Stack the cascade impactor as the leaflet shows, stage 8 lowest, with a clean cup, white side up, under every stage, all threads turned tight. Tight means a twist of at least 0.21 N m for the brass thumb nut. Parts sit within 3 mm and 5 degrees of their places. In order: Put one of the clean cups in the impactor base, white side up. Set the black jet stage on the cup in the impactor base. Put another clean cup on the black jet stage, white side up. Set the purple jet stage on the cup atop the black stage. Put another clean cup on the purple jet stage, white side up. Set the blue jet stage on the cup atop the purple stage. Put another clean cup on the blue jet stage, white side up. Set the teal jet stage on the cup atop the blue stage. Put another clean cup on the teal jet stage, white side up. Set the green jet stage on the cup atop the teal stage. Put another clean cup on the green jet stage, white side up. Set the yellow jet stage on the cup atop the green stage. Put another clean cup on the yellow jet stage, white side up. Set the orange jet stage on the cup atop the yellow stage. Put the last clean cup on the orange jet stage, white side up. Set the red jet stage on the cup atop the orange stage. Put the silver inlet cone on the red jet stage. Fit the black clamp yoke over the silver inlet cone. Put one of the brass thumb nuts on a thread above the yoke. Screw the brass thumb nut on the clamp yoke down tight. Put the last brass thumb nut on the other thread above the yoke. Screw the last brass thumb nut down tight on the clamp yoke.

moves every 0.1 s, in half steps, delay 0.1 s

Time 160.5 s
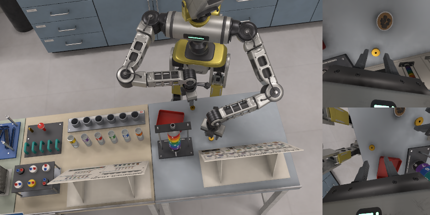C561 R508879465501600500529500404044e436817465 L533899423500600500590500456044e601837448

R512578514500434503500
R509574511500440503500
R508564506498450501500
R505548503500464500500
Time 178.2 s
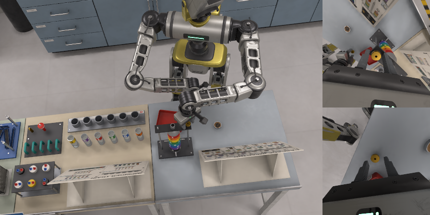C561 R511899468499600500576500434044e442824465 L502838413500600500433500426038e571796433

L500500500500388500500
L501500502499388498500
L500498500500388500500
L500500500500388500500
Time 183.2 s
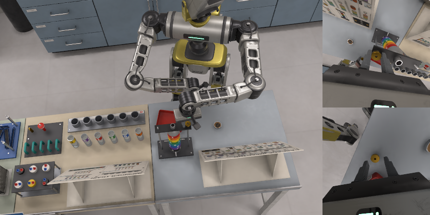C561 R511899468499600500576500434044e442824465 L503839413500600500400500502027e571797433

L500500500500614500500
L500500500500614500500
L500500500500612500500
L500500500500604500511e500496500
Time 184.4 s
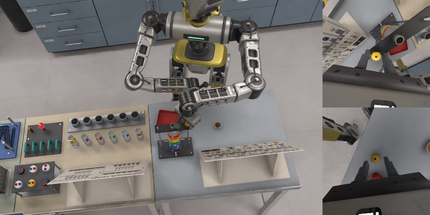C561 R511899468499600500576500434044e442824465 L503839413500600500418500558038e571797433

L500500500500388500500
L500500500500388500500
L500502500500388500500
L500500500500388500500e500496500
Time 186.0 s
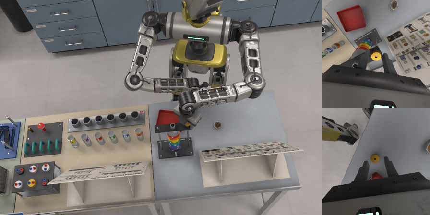C561 R511899468500600500576500434044e442824465 L503839413500600500591500458038e571796433

L500500500500388500500
L500500500499388498500
L500500500499388498500e500494500
L500500500500388500500
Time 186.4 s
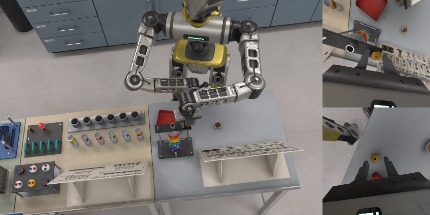C561 R511899468499600500575500434044e442824465 L502839413501600500592499538038e570796433

L501500502500388500500
L500502500500386500500
L500500500498388501500e506496500
L500500500498396501500
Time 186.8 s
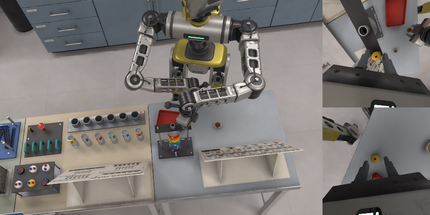C561 R511899468500600500576500435044e442824465 L502839413500600500534500594038e571796433

L500498500500434500500
L499498498500474500500
L500500500
L500500500500500500462
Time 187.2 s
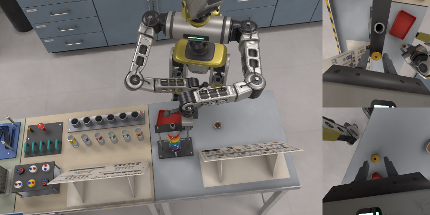C561 R511899468500600500576500434044e442824465 L502839413500600500504500600038e571795433

hold
hold
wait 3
L500500500500548500500
L500500500500594500500
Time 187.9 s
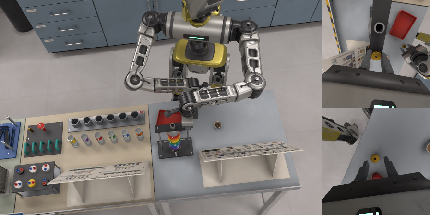C561 R511899468499600500576500434044e442824465 L503839413500600500508500600027e571796433

L500500500500610500500
L500500500500610500500e500496500
L500500500500612500500
L500500500500614500500
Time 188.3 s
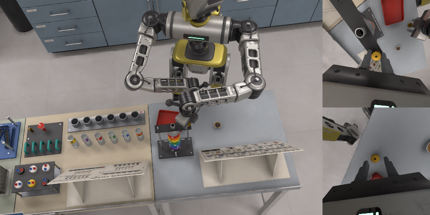C561 R511899468499600500576500434044e442824465 L503839413500600500578500563027e571796433

L500502500500612500500
L500502500500612500500e500496500
L500502500500612500500
L500502500500612500500
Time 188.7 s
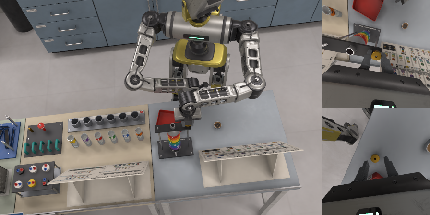C561 R511899468499600500576500434044e442824465 L503839413500600500599500485027e571796433

L500502500500612500500
L500502500500612500500
L500502500500612500500e500494500
L500502500500614500500
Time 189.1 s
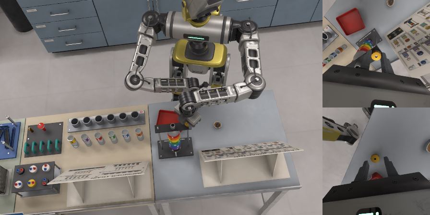C561 R511899468499600500576500434044e442824465 L502839413500600500556500417027e571796433

L500502500500614500500
L500502500500612500500
L500502500500612500500
L500502500500612500500
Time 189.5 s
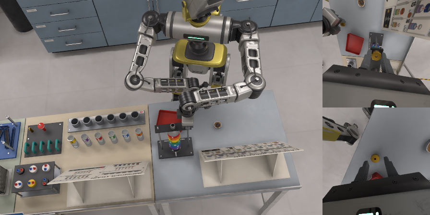C561 R511899468499600500576500434044e442824465 L502839413500600500476500403027e571796433

L500502500500612500500e500494500
L500502500500612500500
L500502500500612500500
L500502500500612500500
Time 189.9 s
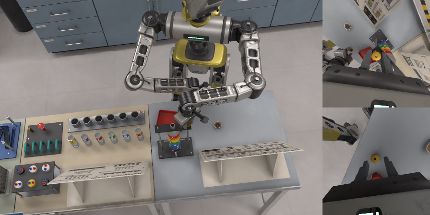C561 R511899468499600500576500434044e442824465 L503839413500600500412500452027e571796433

L500502500500612500500
L500502500500612500500e500494500
L500502500500614500500
L500502500500614500500
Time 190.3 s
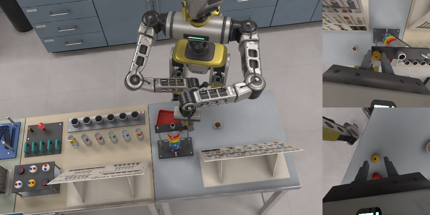C561 R511899468499600500576500434044e442824465 L503839413500600500405500532027e571796433

L500502500500612500500
L500502500500604500511
L500502500500566500500
L500500500500518500500
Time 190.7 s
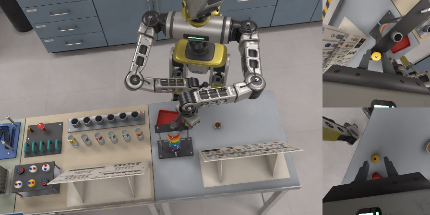C561 R511899468499600500576500434044e442824465 L503839413500600500455500589038e571797433

L500498500500462500500e500494500
L500498500500418500500
L500500500500400500500
L500502500500396500500
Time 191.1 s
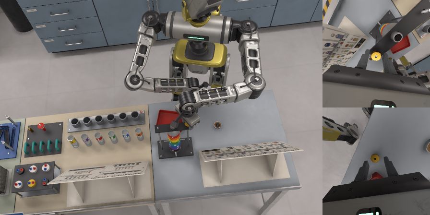C561 R511899468499600500576500434044e442824465 L503839413500600500427500568038e571797433

L500500500500396500500e500496500
L500498500500396500500
L500498500499396498500
L500500500499396498500
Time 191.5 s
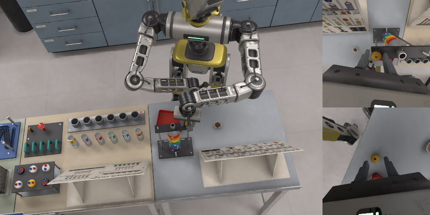C561 R511899468500600500576500435044e442824465 L503839413500600500400500498038e571796433

L500502500500398500500e503498500
L500502500500398500500
L500500500500396500500
L500500500500396500500
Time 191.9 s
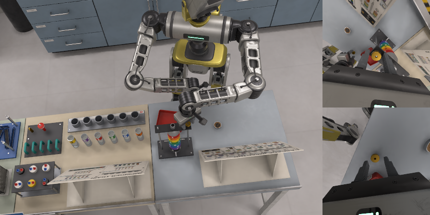C561 R511899468499600500576500434044e442824465 L503839413500600500429500430038e571796433

L500500500500396500500e500496500
L500500500500396500500
L500498500500396500500
L500500500500398500500
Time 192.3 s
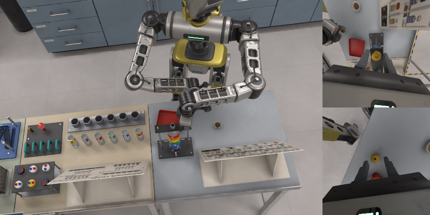C561 R511899468499600500576500434044e442824465 L502839413500600500498500400038e571796433

L500500500500398500500e500498500
L500500500500396500500
L502500499500396500500
L500502500500396500500
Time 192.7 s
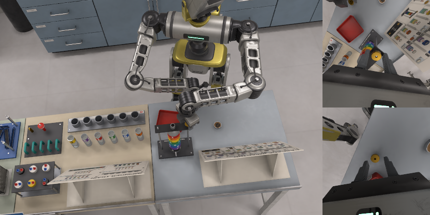C561 R511899468499600500576500434044e442824465 L502839413500600500568500427038e571796433

L500500500500396500500e500496500
L500500500500404500500
L500498500500440500500
L500500500500478500500
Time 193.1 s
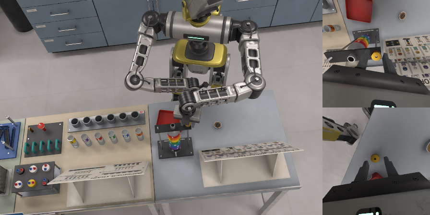C561 R511899468499600500576500434044e442824465 L503839413500600500599500489038e571796433

hold
L500500500500500500462
hold
hold
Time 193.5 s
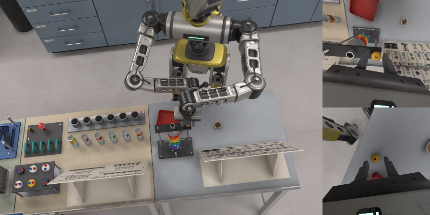C561 R511899468499600500576500434044e442824465 L503839413500600500600500493027e571796433

hold
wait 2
L500500500500542500500
L500500500500584500500
L500500500500602500500e500496500
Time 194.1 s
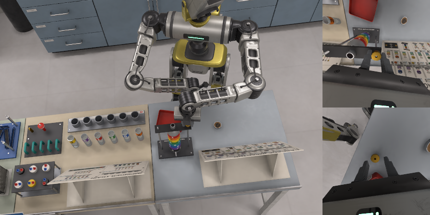C561 R511899468499600500576500434044e442824465 L503839413500600500596500472026e571797433

L500500500500604500500
L500500500500604500500
L500500500500602500500
L500500500500602500500
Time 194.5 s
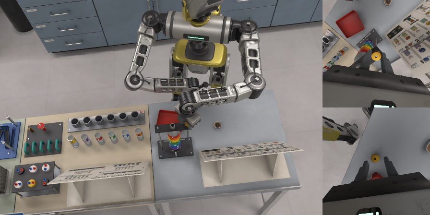C561 R511899468499600500576500434044e442824465 L503839413500600500550500414026e571796433

L500500500500604500500e500496500
L500500500500604500500
L500500500500602500500
L500500500502602499500
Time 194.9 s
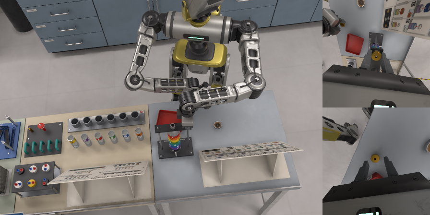C561 R511899468499600500576500435044e442824465 L503839413500600500477500403026e571796433

L500500500502604499500e501494502
L500500500500604500500
L500500500500602500500
L500500500500602500500
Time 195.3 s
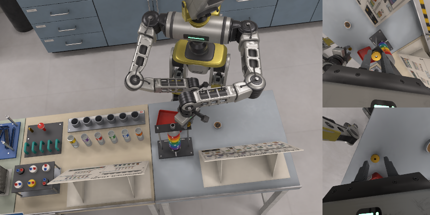C561 R511899468500600500576500435044e442824465 L503839413500600500416500445026e571796433

L500500500500604500500
L500500500502606499500
L500500500502598499500e497496500
L501500502500564500500
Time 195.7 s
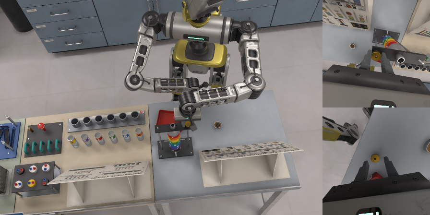C561 R511899468499600500576500434044e442824465 L503839412500600500401500516027e570797433

hold
L501500502500508500500
hold
L500500500
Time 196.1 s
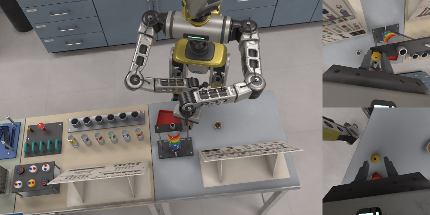C561 R511899468500600500576500434044e442824465 L503839413500600500406500535027e571796433

hold
L500500500500508500500
L500500500500544500500
L500500500500584500500
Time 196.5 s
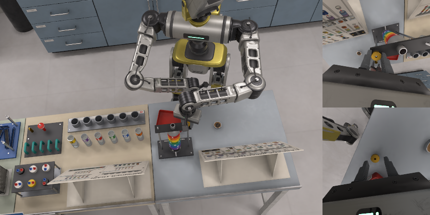C561 R511899468500600500576500435044e442824465 L503839413500600500411500546027e571796433

L500500500500604500500
L500500500500602500500e500496500
L500500500500568500500
hold
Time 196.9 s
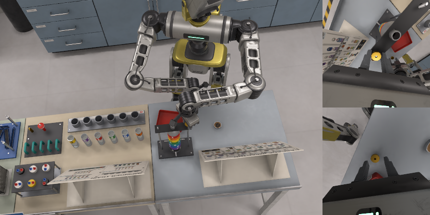C561 R511899468499600500576500435044e442824465 L503839413500600500457500590027e571796433

hold
hold
R500508503
R500516506499502498500
R501522507
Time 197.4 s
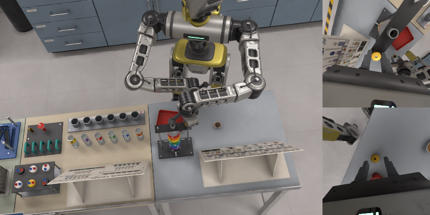C561 R511900468500600500575500434044e442825466 L503839413500600500458500591026e571796433

R500524503500500500500
R501520502
R500514500
hold
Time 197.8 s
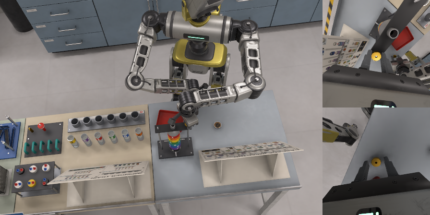C561 R511904469500600500575500434044e443827466 L503839413500600500458500591026e571796433

hold
R500500500500500500460 L500500500500502500514
R500500500500500500460
R500500500500500500473
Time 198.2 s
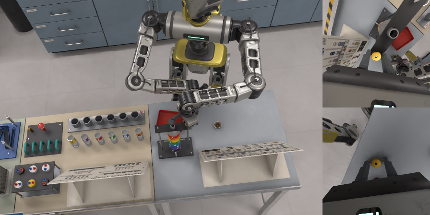C561 R511905469500600500575500434027e443827466 L502839413500600500459500591040e571796433

hold
R500498500 L500498500
R499488498 L501488502
R497474497500498500500 L506476500500498500500
R495456491500496500500 L517464498500492500500
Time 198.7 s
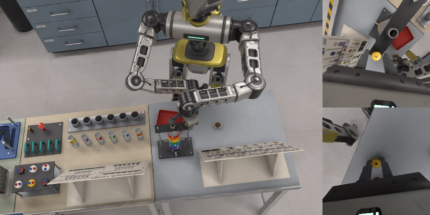C561 R511903469500600500575500434027e442826466 L503837413500600500459500591040e571795433

R488440484500492500500 L533462498501484502500
R481424472500486500500 L551478495498474501500
R475412461500482500500 L566502494498468501534
R471408454500480500500 L570520487500466500500
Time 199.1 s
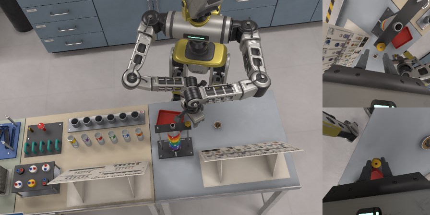C561 R508889464500600499580499440027e437815465 L511832412499600499446501584040e581794433

R468410451501476502500 L571530481502466499500e562512508
R467412449501474502500 L568540481502466499500
R466412448500472500500 L565548484500466500500
R464412446500470500500 L557550483500468500500
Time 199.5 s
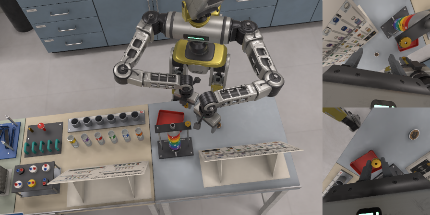C561 R501870453500600500590500456027e430802466 L526839409500600499427500568074e594798436

R463416445500468500500e484446512 L551548483502472499500
R463418442500466500500 L537538484502478499500
R464418439500464500500 L525526489502486499500
R462422438500462500500 L510514494500494500500
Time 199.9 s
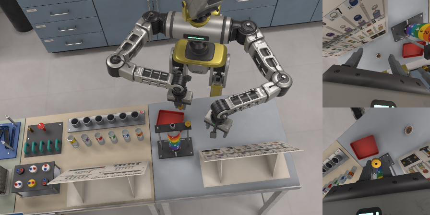C561 R493851441501600500598499479026e426792469 L536848405500600500415500553074e600802438

R461426433498464501500 L503504497
R462430428498466501500
R460436423500466503500
R455450417500466500500
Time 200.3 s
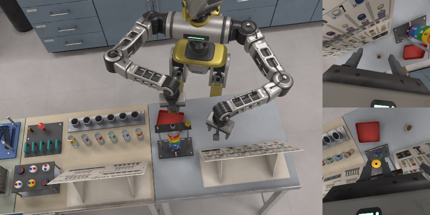C561 R485836426501600500600499505026e428787469 L537849405500600500414500551074e601802438

R451466415498470501500
R449490425498474501500
R452508435498478501500
R461518454498484501500
